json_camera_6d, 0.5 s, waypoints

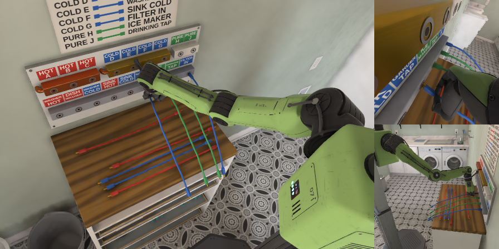R -154 -110 1176, -51 45 74, 75 -19 63, 0, tips 16 36 107, 20 53 109, 7 44 68, -10 42 60. Base. Camera 1904, 13 -59 -80
{"arm": {"position": [-0.154, -0.110, 1.176], "rotation": [-0.420, -0.875, 0.242, 0.751, -0.186, 0.633], "gripper": 0.000, "thumb": [0.016, 0.036, 0.107], "index": [0.020, 0.053, 0.109], "middle": [0.007, 0.044, 0.068], "ring": [-0.010, 0.042, 0.060]}, "base": [0.000, 0.000, 0.000]}

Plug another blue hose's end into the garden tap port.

{"arm": {"position": [-0.156, -0.133, 1.177], "rotation": [-0.420, -0.876, 0.239, 0.752, -0.188, 0.632], "gripper": 0.000, "thumb": [0.018, 0.043, 0.104], "index": [0.020, 0.046, 0.105], "middle": [0.007, 0.044, 0.071], "ring": [-0.010, 0.041, 0.062]}, "base": [0.000, 0.000, 0.000]}
